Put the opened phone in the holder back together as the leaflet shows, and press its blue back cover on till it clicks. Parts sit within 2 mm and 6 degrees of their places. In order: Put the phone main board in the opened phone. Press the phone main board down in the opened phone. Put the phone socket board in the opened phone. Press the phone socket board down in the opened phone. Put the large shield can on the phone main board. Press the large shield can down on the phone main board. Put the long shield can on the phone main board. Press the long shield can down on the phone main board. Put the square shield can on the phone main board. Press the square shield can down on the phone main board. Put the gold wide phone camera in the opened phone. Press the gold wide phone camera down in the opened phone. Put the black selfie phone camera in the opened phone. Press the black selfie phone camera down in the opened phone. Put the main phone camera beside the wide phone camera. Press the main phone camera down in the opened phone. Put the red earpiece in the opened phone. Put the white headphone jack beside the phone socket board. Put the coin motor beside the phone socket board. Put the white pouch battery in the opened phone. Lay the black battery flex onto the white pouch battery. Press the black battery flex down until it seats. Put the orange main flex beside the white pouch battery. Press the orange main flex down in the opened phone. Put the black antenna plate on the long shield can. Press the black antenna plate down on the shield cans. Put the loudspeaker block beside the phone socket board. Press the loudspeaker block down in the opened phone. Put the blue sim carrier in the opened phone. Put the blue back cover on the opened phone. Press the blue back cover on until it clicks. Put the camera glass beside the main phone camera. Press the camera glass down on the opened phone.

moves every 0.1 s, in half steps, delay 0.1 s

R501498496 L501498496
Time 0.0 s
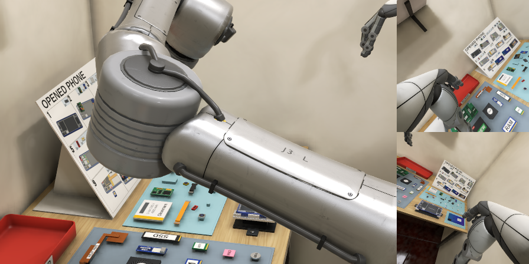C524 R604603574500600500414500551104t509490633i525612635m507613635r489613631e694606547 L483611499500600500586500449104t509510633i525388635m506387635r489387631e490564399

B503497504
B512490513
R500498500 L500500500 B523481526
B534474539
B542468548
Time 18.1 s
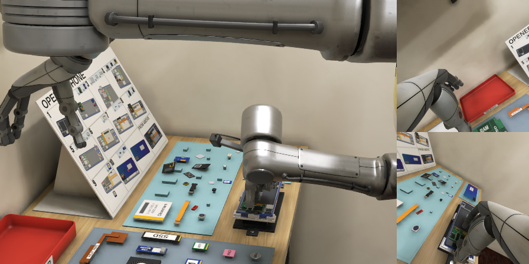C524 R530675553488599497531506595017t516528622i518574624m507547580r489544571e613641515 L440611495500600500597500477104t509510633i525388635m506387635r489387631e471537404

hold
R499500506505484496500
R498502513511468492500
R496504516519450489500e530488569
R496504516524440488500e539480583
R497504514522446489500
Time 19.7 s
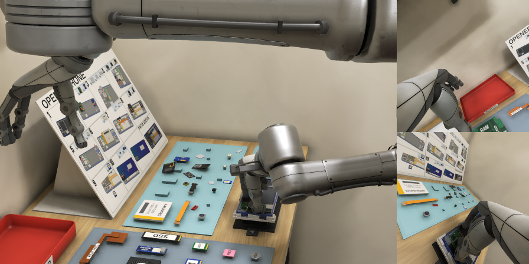C524 R528679558497599513479487597013t517531619i518574624m507547580r489544571e623636534 L441611494500600500597500477104t509510633i525388635m506387635r489387631e471537404

R501524503t498493506
R501512503
R501500503t498492506e497500505
R501488503t498491506e498500508
R503476499
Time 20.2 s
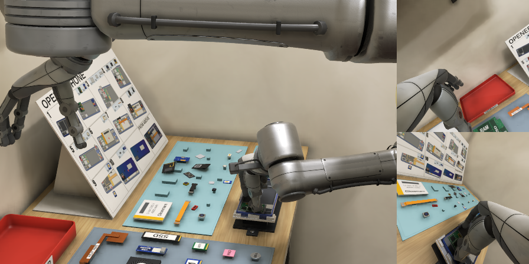C524 R528678558497599513479487597017t516527624i518574624m507547580r489544571e623636535 L440611495500600500597500477104t509510633i525388635m506387635r489387631e471537404

R505466498t499494502
R505464496t501501498
R504476497t501505497
Rt501505497
hold
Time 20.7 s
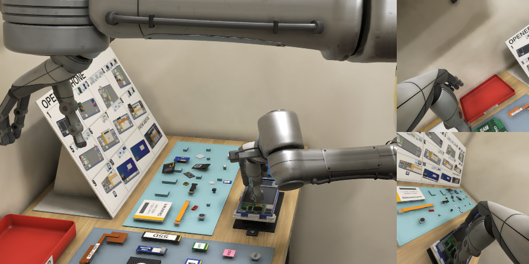C524 R529672558497599514479486597019t515525624i518574624m507547580r489544571e622636535 L440611495500600500597500477104t509510633i525388635m506387635r489387631e471536404

hold
hold
hold
R488490523499504502500t500504500i500496500
R472482551497510501500t500504499i500496499
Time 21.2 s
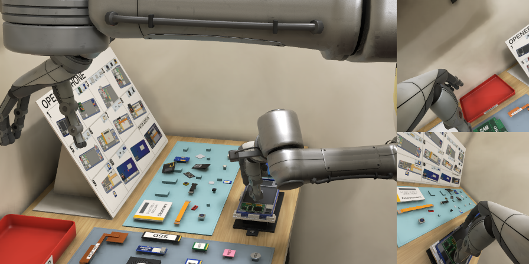C524 R527671562497599513481486597014t516529622i518572624m507547580r489544571e621636536 L440611495500600500597500477104t509510633i525388635m506387635r489387631e471536404

R454484582496516500500t501514496i502486494m500500498r500500498e433502535
R444490601495522502500t500502500i500498500m500501500r500500501e419498544
R439492615496524503500t500508498i501493498m500500499r500500499e412494545
R439496615496524503500t499495502i499505503m500500502r500500501e410492544
R440500613495524504500e408486543
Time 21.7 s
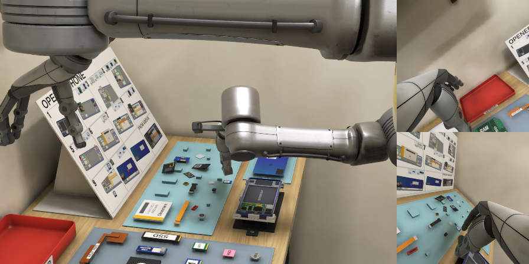C524 R513670587498600509499491600003t518537621i519565622m507547579r489544570e601635546 L440611495500600500597500477104t509510633i525388635m506387635r489387631e471536404

R438504612495524504500i499505502e407480542
R440510613497524505500e402472542
R441516611497524505500e403466540
R444524604497524505500e401462535
R450530593498524504500e404458529
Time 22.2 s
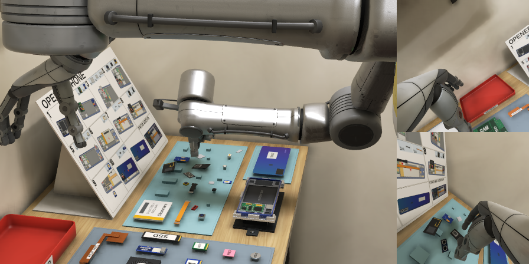C524 R497674616496600504521497598010t517532622i518569624m507547581r489544571e576628557 L440611495500600500597500477104t509510633i525388635m506387635r489387631e471536404

R466536566498518504500
R483536538500514504500
R494522515
hold
hold
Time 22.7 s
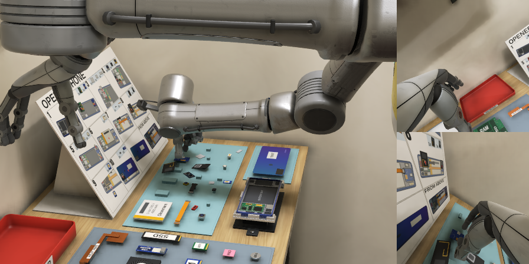C524 R491681626495600503532498595010t517532622i518569624m507547581r489544571e565623559 L440611495500600500597500477104t509510633i525388635m506387635r489387631e471536404

hold
R502506496
R504514497
R504514497
R504512497
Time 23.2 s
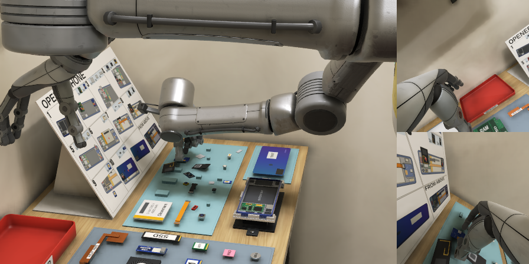C524 R492684626495600504531498595010t517532622i518569624m507547581r489544571e565623559 L440611495500600500597500477104t509510633i525388635m506387635r489387631e471536404

R501506498
R501502498
hold
hold
Rt500502500i500498500
Rt501505500i501495500
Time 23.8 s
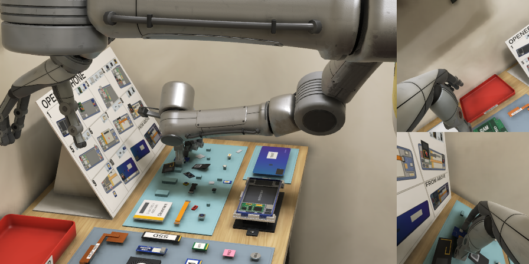C524 R492685626495600504531498595010t517532622i518569624m507547581r489544571e565623558 L440611495500600500597500477104t509510633i525388635m506387635r489387631e471536404

R502498496t501505500i501495500
Rt500502500i500495500
Rt500503499i500498499m500500499r500500499
Rm500500497r500500498
Rr500500497
R501492498m500500497
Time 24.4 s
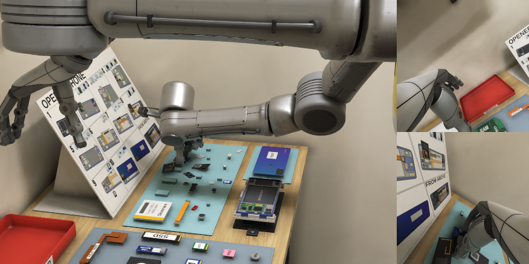C524 R492685626495600504531498595006t517534623i518567624m507547578r489544569e565623558 L440611495500600500597500477104t509510633i525388635m506387635r489387631e471536404

R503484499
R503476499
R502474496i500497499m500500499r500501499
R502480496
hold
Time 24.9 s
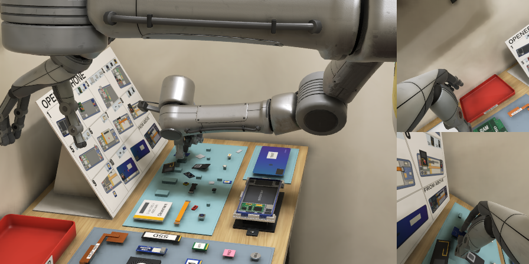C524 R492681626495600504531498595006t517535622i518566624m507547576r489544567e566623559 L440611495500600500597500477104t509510633i525388635m506387635r489387631e471536404

hold
hold
R518480482
R540462462503500499500
R567462435504498497500
R586472416503498495500e589540467
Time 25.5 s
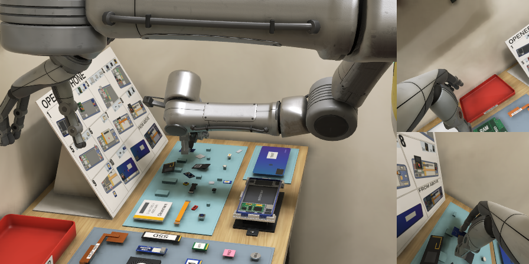C524 R501675617495600506530496595006t517535622i518566624m507547576r489545567e575628556 L440611495500600500597500477104t509510633i525388635m506387635r489387631e471536404

R596482405503498495500e597538460
R597488403503498495500e596532453
R597494403503496495500e596526448
R598498406503498495500e595520445
R594504409503498495500e591516445
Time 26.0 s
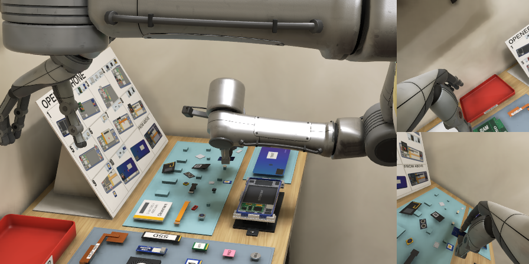C524 R524673595498600509528492596006t517535622i518566624m507547576r489545567e602636543 L440611495500600500597500477104t509510633i525388635m506387635r489387631e471536404

R588510412503498495500e584510446
R569514432502498496500e565504457
R547518452e543500468
R523516476501500498500
R509510491
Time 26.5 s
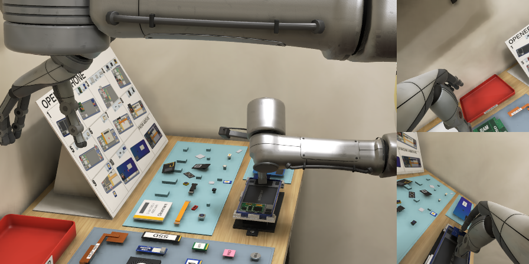C524 R539676580500599511527489596006t517535622i518566624m507547576r489545567e618637533 L440611495500600500597500477104t509510633i525388635m506387635r489387631e471536404

R504504497
hold
hold
hold
R501502498
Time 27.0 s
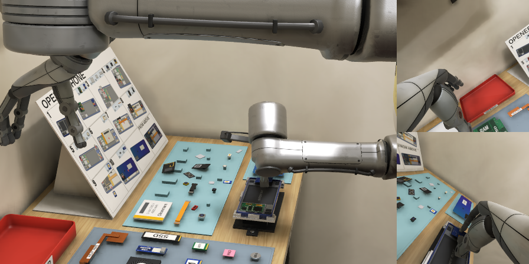C524 R540677580501599511527489596006t517535622i518566624m507547576r489545567e619637533 L440611495500600500597500477104t509510633i525388635m506387635r489387631e471536404

R501506498500498500500
hold
R503502499
R501500498502500501500
Ri500498499
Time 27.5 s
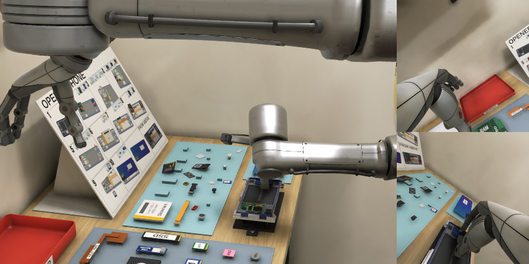C524 R540678580500599511526489596006t517535622i518566624m507547576r489545567e619637533 L440611495500600500597500477104t509510633i525388635m506387635r489387631e471536404

Rt500501500i500499500
Rt500499500i500501500
hold
Ri500502500
Rt500498500i500502500
Rt499497500i499504500
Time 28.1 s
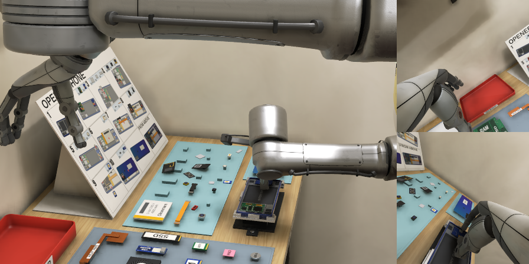C524 R539678580500599512526489596007t517534623i518567624m507547576r489545567e619637533 L440611495500600500597500477104t509510633i525388635m506387635r489387631e471536404

hold
hold
R503494499m500500501r500500501
R503488499i500499500m500500503r500499502
R501484498r500499503
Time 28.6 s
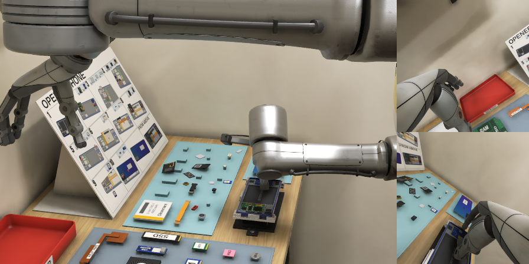C524 R540678580500599512526489596012t516531623i518571624m507547576r489544568e619637533 L440611495500600500597500477104t509510633i525388635m506387635r489387631e471536404

R501484498t500501500m499500503r500499503
hold
hold
hold
R499500506504486497500
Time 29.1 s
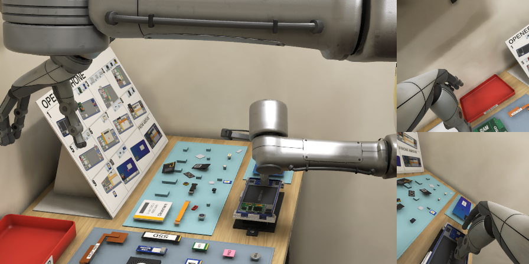C524 R540676580500599512526489596010t517532623i518570624m506547580r489543571e619637533 L440611495500600500597500477104t509510633i525388635m506387635r489387631e471536404

R496504516506472496500
R496506521509466496500e531480545
R496506516508466497500
R498508508504478497500
R499510502
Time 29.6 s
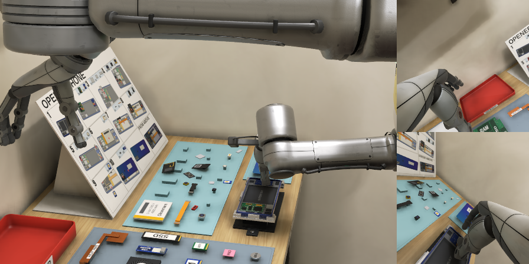C524 R538678585501598517500483598010t517532623i518570624m506547580r489543571e626633541 L440611495500600500597500477104t509510633i525388635m506387635r489387631e471536404

R501514498
R502522496
R501526498
R502530501t499497502
hold
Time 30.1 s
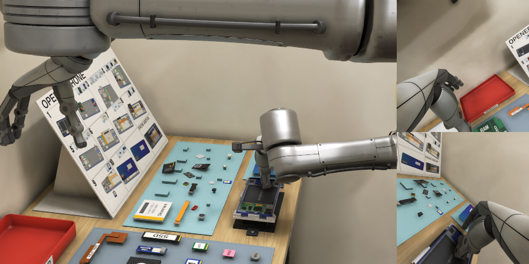C524 R538679584500599517500483599007t518535619i518570624m506547580r489543571e626633541 L441611494500600500597500477104t509510633i525388635m506387635r489387631e471537404

Rt499495504
Rt499494505
R500522504t498493505
R500512504503502499500t498493506
R501500503t498492506
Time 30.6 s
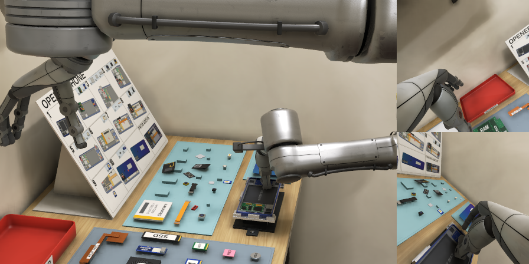C524 R538679584500599516500484599008t517535619i518570624m506547580r489543571e626633541 L440611494500600500597500477104t509510633i525388635m506387635r489387631e471537405

R501488503t498492507e496500507
R500476500t498492505
R504466497
R503464495t500501499
R505476496t501505497
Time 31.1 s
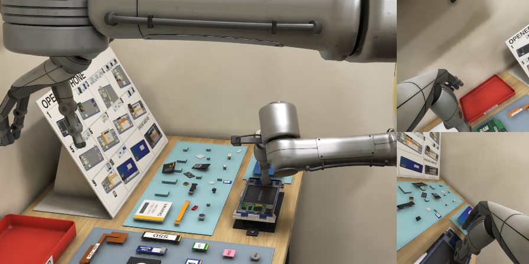C524 R538674585500598517500483598016t515526626i518570624m506547580r489543571e626633542 L440611495500600500597500477104t509510633i525388635m506387635r489387631e471537404

Rt501505497
hold
Rt500502499
R496496503
R485488520499498502500
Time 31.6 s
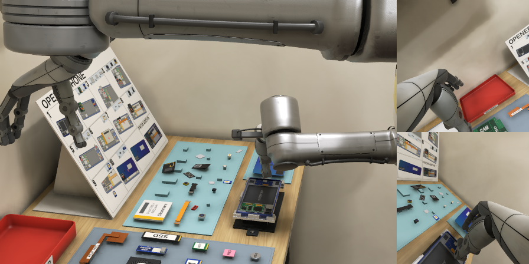C524 R538672585500598518500482598011t516531623i518570624m506547580r489543571e626633542 L440611495500600500597500477104t509510633i525388635m506387635r489387631e471537404

R469482543496494503500
R448484570494492504500e455488558
R435490592494490504500e442482569
R427496602493488505500e436478568
R425502603493488505500e434476563
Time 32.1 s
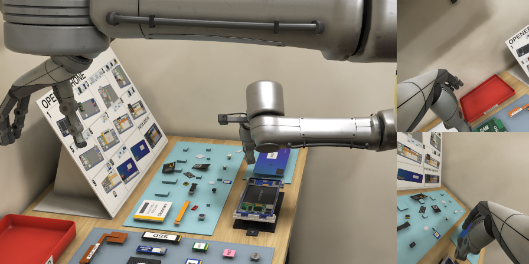C524 R524670604497599512493488599010t517532623i518570624m506547580r489543571e614630556 L440611495500600500597500477104t509510633i525388635m506387635r489387631e471536404

R426508601492488507500e431474559
R429516599492490507500e428474553
R435530592493490505500e428474544
R443540581493488505500
R462544557495490506500
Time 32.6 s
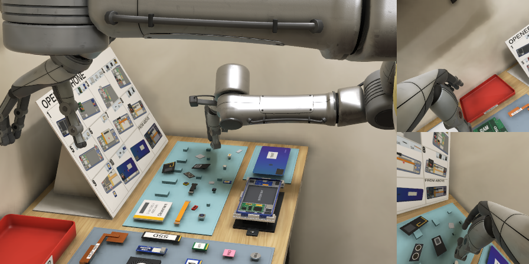C524 R507676628493600504485495599010t517532623i518570624m506547580r489543571e596623569 L440611495500600500597500477104t509510633i525388635m506387635r489387631e471536404

R481540528495494504500
R494526508
hold
hold
R504498497
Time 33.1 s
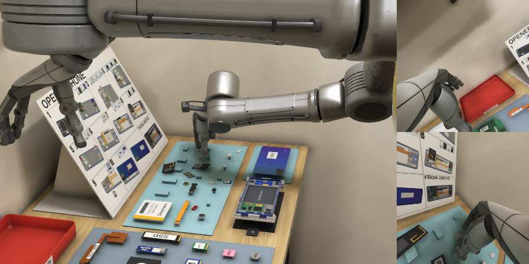C524 R502683634490600500481498598010t517532623i518570624m506547580r489543571e592622570 L440611495500600500597500477104t509510633i525388635m506387635r489387631e471536404

R504500497
R504506497
R502512496502498501500
R502514496
R501512498
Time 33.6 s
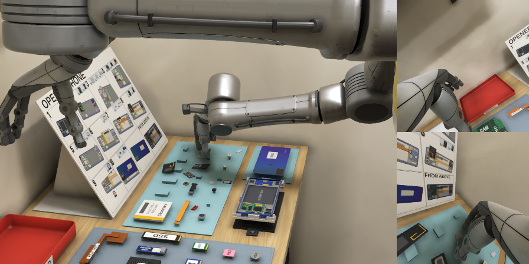C524 R502685634490600501480497598010t517532623i518570624m506547580r489543571e592623569 L440611495500600500597500477104t509510633i525388635m506387635r489387631e471536404

R501510498
R501508498
hold
hold
hold
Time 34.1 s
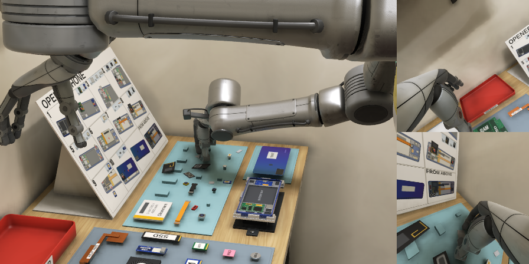C524 R502687634490599501480497598010t517532622i518570624m506547580r489543571e591623569 L440611495500600500597500477104t509510633i525388635m506387635r489387631e471536404

Rt500501500i500498500
Rt501505500i501495500
hold
hold
Rt501505500i500495500
Ri499500500
